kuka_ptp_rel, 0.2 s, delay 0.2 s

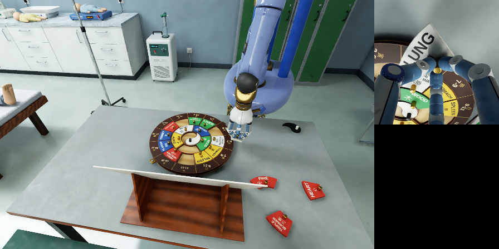R joints -15 27 -12 134 16 21 -20, 382 27 78, -1 1 -100, 99 17 -1, 7, tips 0 -10 146, 10 6 146, -11 6 146. Torso joints 577. Base. Camera 1010 92 659, -68 -33 -65, -41 91 -3

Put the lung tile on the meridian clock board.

PTP_REL {A1 4.54, A2 -0.09, A3 -3.42, A4 0.92, A5 3.92, A6 0.36, A7 4.06}
GRIP(0.0)
SET_torso({t1 -0.8})
